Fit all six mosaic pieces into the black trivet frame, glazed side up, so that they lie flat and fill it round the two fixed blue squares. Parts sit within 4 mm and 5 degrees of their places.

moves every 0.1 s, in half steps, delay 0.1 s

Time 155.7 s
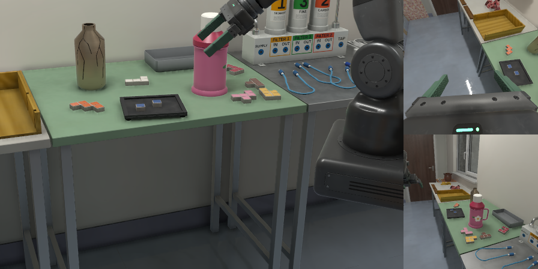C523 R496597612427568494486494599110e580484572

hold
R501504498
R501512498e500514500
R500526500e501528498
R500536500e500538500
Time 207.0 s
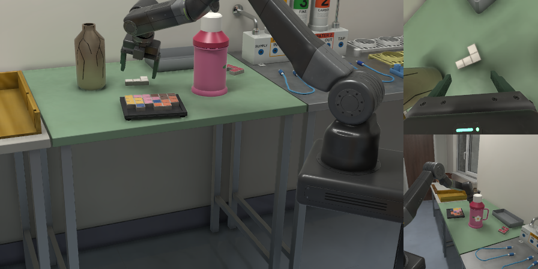C523 R444654733487592536598517494093e518563657

R490510546520466475500
R494508529514478486500
R498504514507490495500
hold
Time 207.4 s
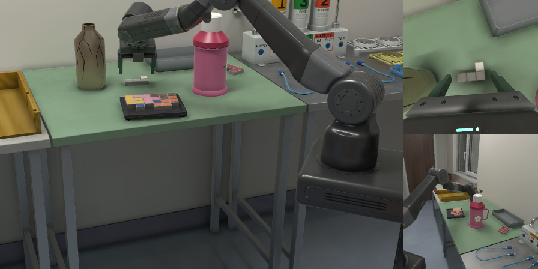C523 R442657742491589546598500518093e514571661

R501498498500500500500
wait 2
R501504498
R501512498
R501518498
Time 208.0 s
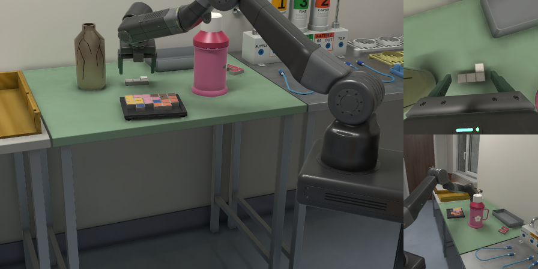C523 R442657742491589546598500518093e514572661

R501522498
R501522498
R501518498
R501510498
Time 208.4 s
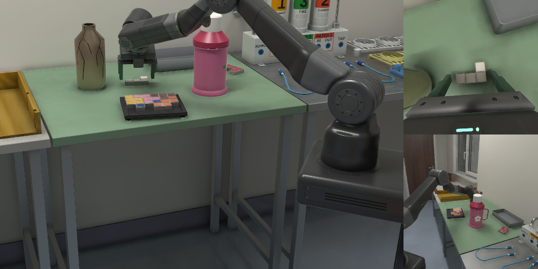C523 R442663742491589546598500518093e512574662

R501504498
hold
R501500498501500498472
hold
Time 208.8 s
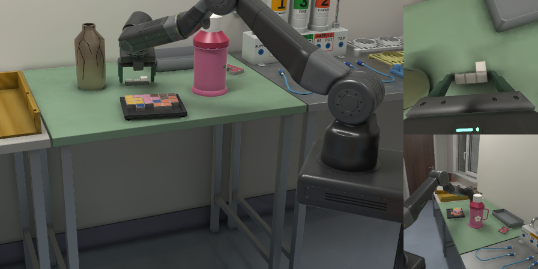C523 R442664742491589546598500518093e512575662

hold
hold
hold
hold
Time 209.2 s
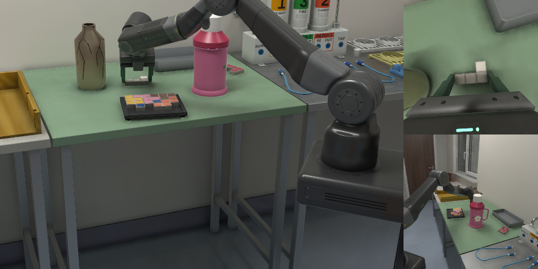C523 R442664742492588546598499518077e512575662

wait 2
R501488498
R501478498
R503466497
R502458494
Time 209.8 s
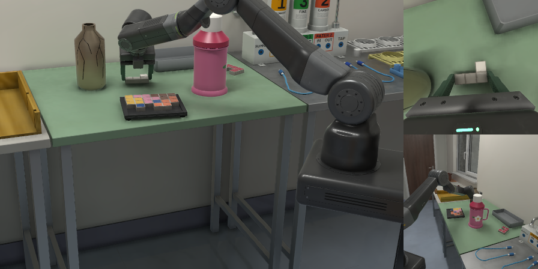C523 R442661742492588546598499518077e512574662

R508454481
R518458463
R528466438500498500500
R536478416
